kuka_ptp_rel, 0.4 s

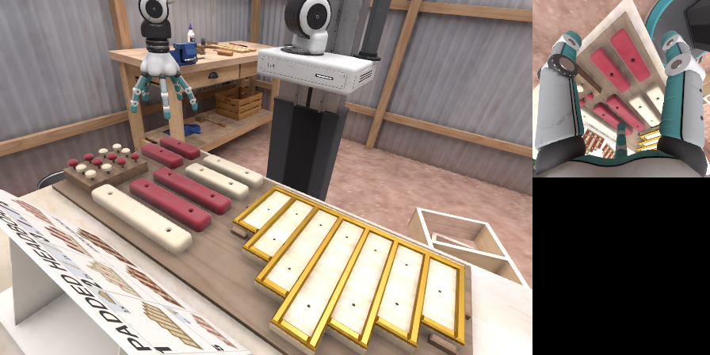R joints 36 26 120 0 34 -126, 423 -263 186, 0 0 -100, 0 100 0, 158, tips 0 -90 147, 85 -28 147, 53 73 147, -53 73 147, -85 -28 147. Torso joints 761. Base. Camera 961 424 474, -73 -41 -54, -54 84 9

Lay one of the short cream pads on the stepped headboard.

PTP_REL {A1 0.01, A2 -0.66, A3 -0.02, A4 0.00, A5 0.68, A6 -0.01}
SET_torso({t1 -35.8})
